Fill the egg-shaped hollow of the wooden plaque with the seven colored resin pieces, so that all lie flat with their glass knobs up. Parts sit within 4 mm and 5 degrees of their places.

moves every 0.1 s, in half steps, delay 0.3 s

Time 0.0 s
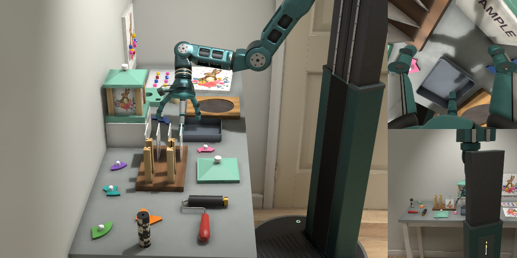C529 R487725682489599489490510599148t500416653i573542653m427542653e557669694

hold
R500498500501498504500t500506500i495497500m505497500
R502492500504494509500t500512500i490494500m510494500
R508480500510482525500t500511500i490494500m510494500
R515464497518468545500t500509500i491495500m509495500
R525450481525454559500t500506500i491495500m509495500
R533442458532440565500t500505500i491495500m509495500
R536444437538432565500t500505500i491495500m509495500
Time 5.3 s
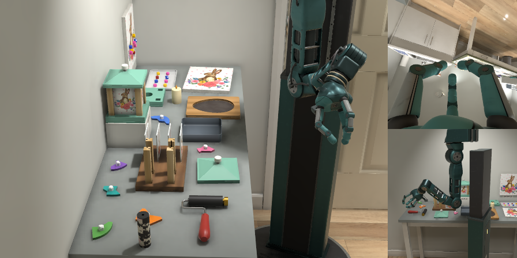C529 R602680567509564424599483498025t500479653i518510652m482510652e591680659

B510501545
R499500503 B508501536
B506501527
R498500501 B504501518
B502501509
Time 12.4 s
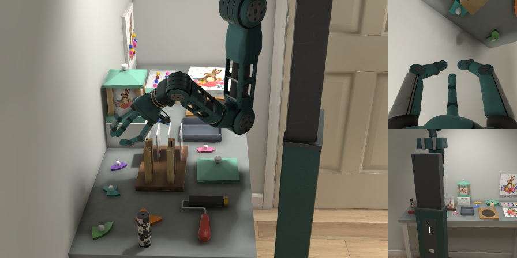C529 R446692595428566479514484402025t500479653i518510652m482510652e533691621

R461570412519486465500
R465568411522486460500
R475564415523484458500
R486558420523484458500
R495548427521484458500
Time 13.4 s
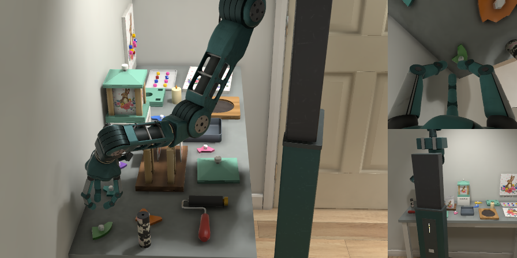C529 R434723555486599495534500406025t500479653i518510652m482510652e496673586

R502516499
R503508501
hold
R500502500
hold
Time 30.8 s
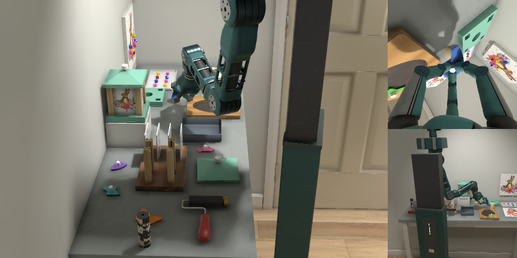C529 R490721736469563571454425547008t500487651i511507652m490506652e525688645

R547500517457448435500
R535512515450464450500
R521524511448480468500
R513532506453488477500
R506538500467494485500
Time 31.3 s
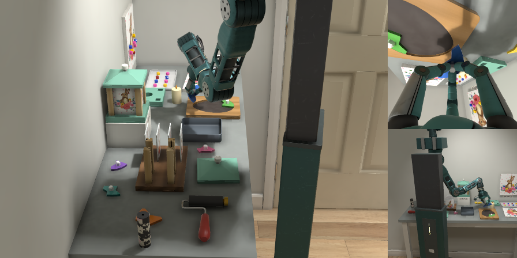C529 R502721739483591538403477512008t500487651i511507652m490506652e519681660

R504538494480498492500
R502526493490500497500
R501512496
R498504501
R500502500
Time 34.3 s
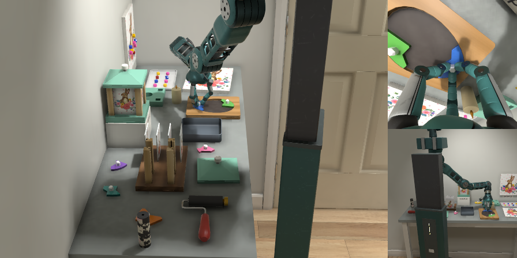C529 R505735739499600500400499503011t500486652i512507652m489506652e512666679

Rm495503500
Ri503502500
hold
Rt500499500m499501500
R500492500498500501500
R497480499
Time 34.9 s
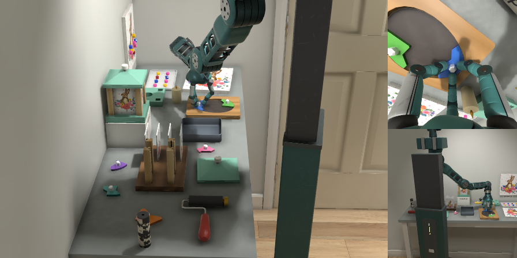C529 R505735739499600500400499503023t500480652i517510652m483510652e512666679

R482460492499496498500
R465450481501494497500t500500501
R457464465511492502500
R454486449524488506500
R455498436531486510500
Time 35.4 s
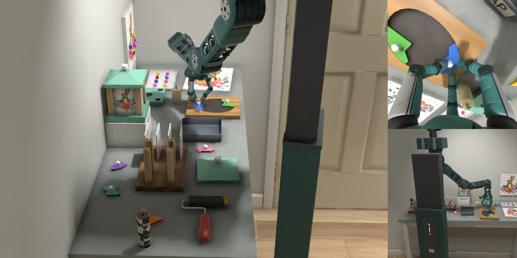C529 R503729738500600500400500501025t500479652i518510652m482510652e512666678

R457492424536482512500
R462486414540478515500
R462480403535472515500
R462478397530464512500
R460476396524458508500
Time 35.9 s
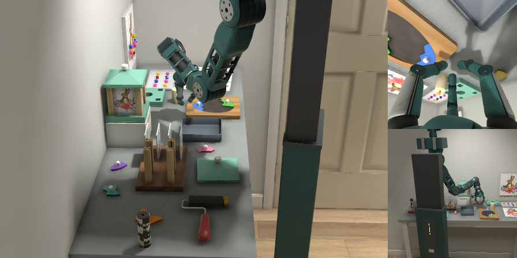C529 R490724722491596525401494487025t500480653i518510652m482510652e513681656

R461474393518454502500
R466466395512454498500
R472458400509456497500
R480448405508458497500
R488442409506458498500
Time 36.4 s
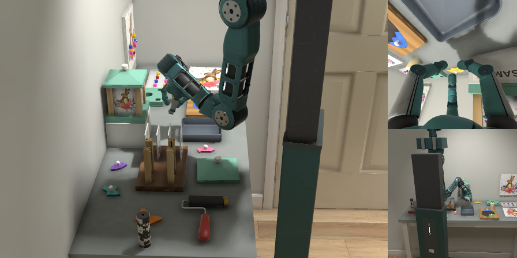C529 R480717694471587540413494451025t500480653i518510652m482510652e528691628

R490446408505458496500
R485454406504456494500
R468468407502454495500
R449484412498452494500
R429494417494454496500
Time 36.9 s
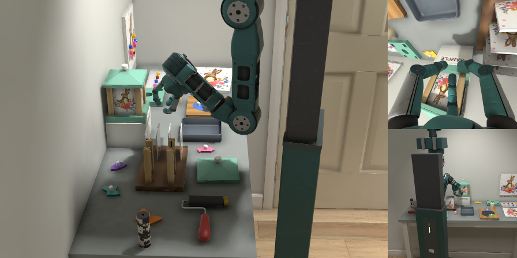C529 R475703668460586533439502421025t500480653i518510652m482510652e539691621

R417502424493456494500
R410516435495458487500
R407530449497460480500
R413548461498464471500
R421568471499466462500
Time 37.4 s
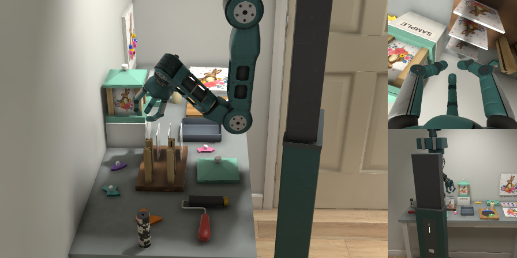C529 R458700645455589513477503403025t500480653i518510652m482510652e533691622

R437582478499470456500
R453588483498474454500
R473582491500480464500
R490568495499488479500
R499544498499496492500
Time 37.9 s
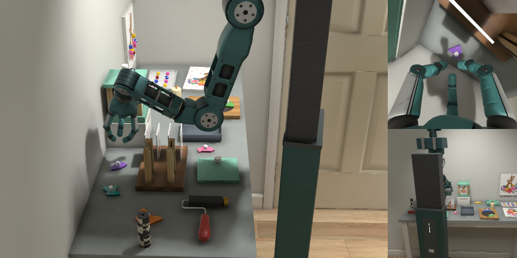C529 R439717635486599501509503400025t500480653i518510652m482510652e511688621

R500520500
R501508502
hold
hold
hold
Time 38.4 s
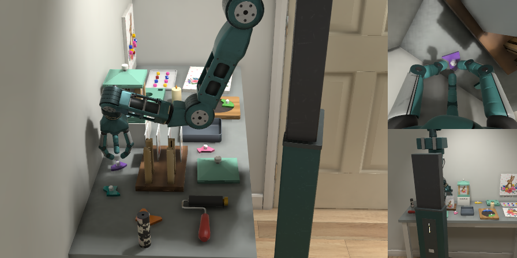C529 R437730634500600500517500402025t500480653i518510652m482510652e504685621

R500500500
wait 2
R501508497
R501516496
R501522496
R501522497
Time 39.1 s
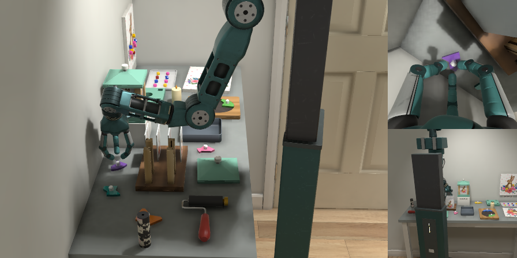C529 R437731634500600500517500401025t500480653i518510652m482510652e504685621

R502520499
R500516500
R500510500
R500506500t500504500i498499500m502499500
Rt500506500i496498500m504498500
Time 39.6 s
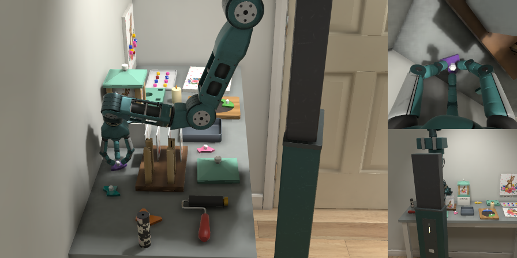C529 R437736633500600500517500401025t500480653i518510652m482510652e505686620

Rt500506500m504498500
Rt500506500i496498500m504497500
Rt500506500i496498500m504497500
Rt500506500i496498500m504497500
Rt500503498i497498498m503498498
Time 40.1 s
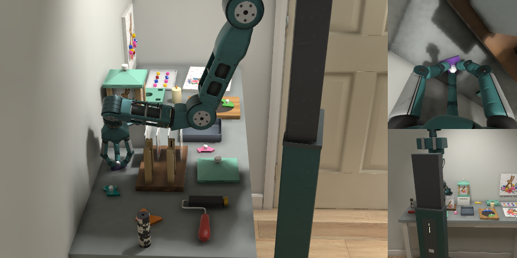C529 R437737634500600500517500401017t500485653i515509652m485509653e505686620

Rt500507495i491495494m509495494
Rt500512493i485492491m515491491
Rt500513493i484491490m517491490
hold
R500492500
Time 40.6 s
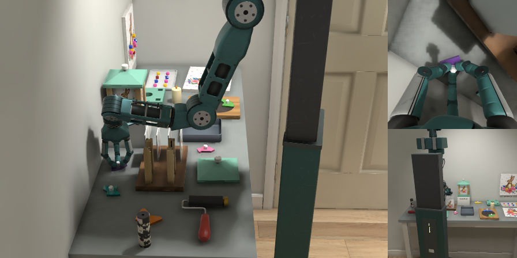C529 R437737633500600500517500401010t500489653i513507652m488507652e505686620

R500482500
R501458502503498503500
R501434504509498507500
R508414505519498512500
R519402510528498518500
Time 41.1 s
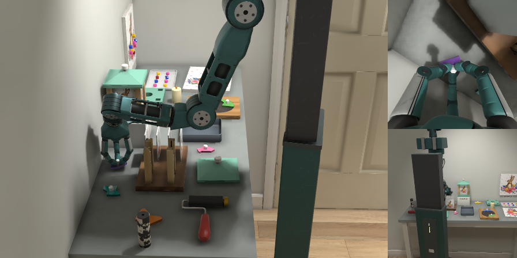C529 R437735634500600500517500401009t500490652i512507652m488507652e505686620

R536400512530502523500
R554404519529508528500
R572420527525516527500
R586440537518524525500
R592462547512530526500
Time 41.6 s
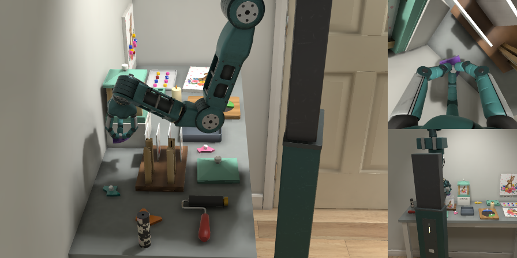C529 R442710637483596521515524404009t500490652i512507652m488507652e511688618

R592480558506536528500
R586496571501542532500
R576510579492548537500
R560524582479556546500
R542532580467562555500
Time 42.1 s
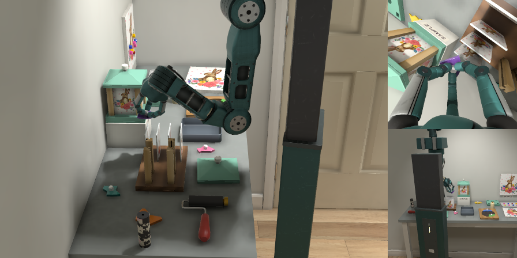C529 R464698649467586539482535408009t500490652i512507652m488507652e531691621

R525534568461566561500
R514532555458568565500
R515526548455570563500
R525522544454572560500
R536522540456576554500
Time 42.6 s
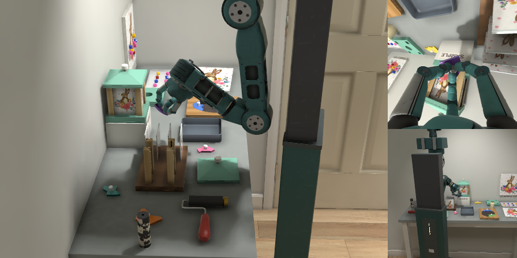C529 R476705670449576540428488431009t500490652i512507652m488507652e548690619

R543522537457578550500
R552520536458582547500
R555518535459586545500
R557518534462588542500
R559518538466588540500
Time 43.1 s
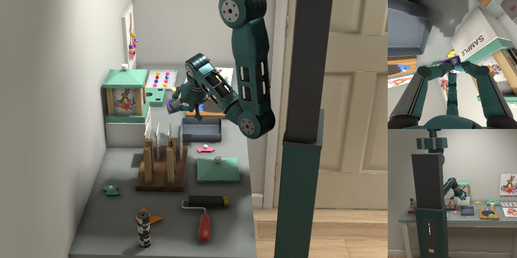C529 R485711681443565550427432505009t500490652i512507652m488507652e547689611

R558516543469590537500
R557514545473592536500
R554514548474594535500
R552514554475596537500
R546512556477594536500
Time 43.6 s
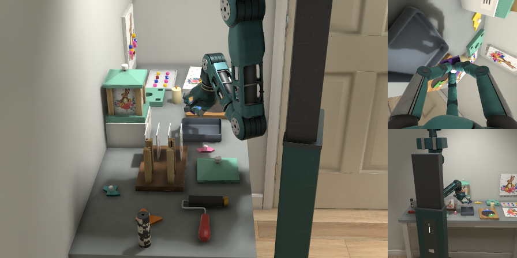C529 R502715692468566568490427567009t500490652i512507652m488507652e541690608

R544510556476594534500
R541508553476596534500
R538508552476596534500
R535506549476596532500
R534504547476596532500
